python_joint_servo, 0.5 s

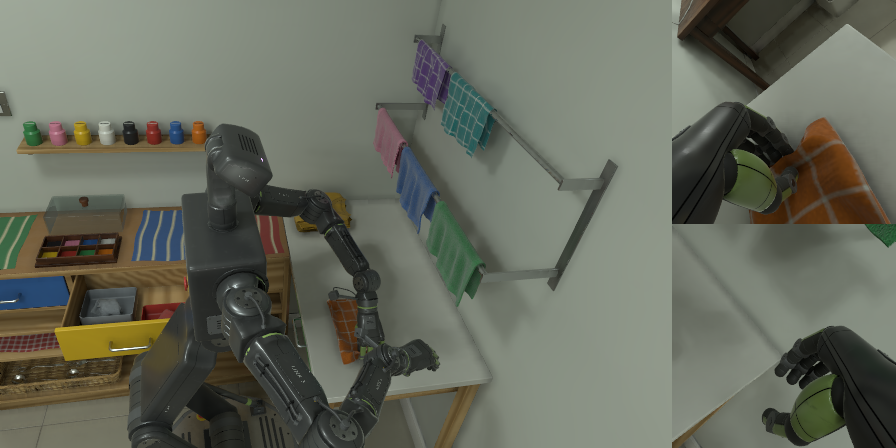R joints 85 75 -108 124 22 -32 67, 473 -244 332, 30 11 -95, 88 35 32, 35, tips 15 22 124, 21 71 125, 4 71 125, -13 73 122, -28 75 109. L joints 69 17 -101 84 89 -41 -33, 407 -62 182, 1 5 -100, 9 100 5, 12, tips 16 -39 120, 20 -64 123, 4 -68 124, -13 -68 122, -27 -70 109. Torso joints 472. Base. Camera -48 -922 1383, 28 75 -60, 95 -28 10
right.servo_j([1.479, 1.303, -1.890, 2.166, 0.380, -0.559, 1.172])
right.gripper.move(0.035)
right.move_thumb(0.015, 0.022, 0.124)
right.move_index(0.021, 0.071, 0.125)
right.move_middle(0.004, 0.071, 0.125)
right.move_ring(-0.013, 0.073, 0.122)
right.move_little(-0.028, 0.075, 0.109)
left.servo_j([1.198, 0.291, -1.763, 1.470, 1.552, -0.712, -0.576])
left.gripper.move(0.012)
left.move_thumb(0.016, -0.039, 0.120)
left.move_index(0.020, -0.064, 0.123)
left.move_middle(0.004, -0.068, 0.124)
left.move_ring(-0.013, -0.068, 0.122)
left.move_little(-0.027, -0.070, 0.109)
torso.move(0.472)
base.move(0.000, 0.000, 0.000)

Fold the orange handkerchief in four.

right.move_thumb(0.015, 0.021, 0.124)
right.move_ring(-0.013, 0.072, 0.122)
left.servo_j([1.192, 0.310, -1.763, 1.478, 1.553, -0.711, -0.591])
left.gripper.move(0.001)
left.move_thumb(0.017, -0.048, 0.118)
left.move_index(0.021, -0.056, 0.122)
left.move_middle(0.004, -0.061, 0.123)
left.move_ring(-0.013, -0.061, 0.122)
left.move_little(-0.027, -0.063, 0.109)
